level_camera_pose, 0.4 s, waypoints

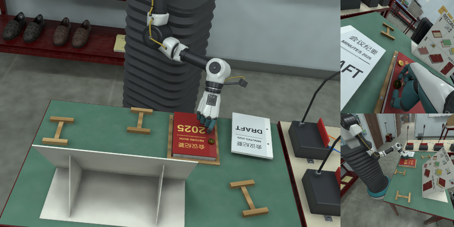R 252 968 1036, 0 100 0, -19 0 -98, 17, tips 16 24 106, 17 69 108, 7 43 64, -10 41 57, -22 40 52. Base. Camera 991, 7 66 75, 99 -11 0
R563742509500600500481500402017t500500500i500500500m500500500r500500500l500500500 B500500500

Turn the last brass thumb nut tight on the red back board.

R563742509501600501528500404010t502505500i501495500m500500511r500500509l501499508
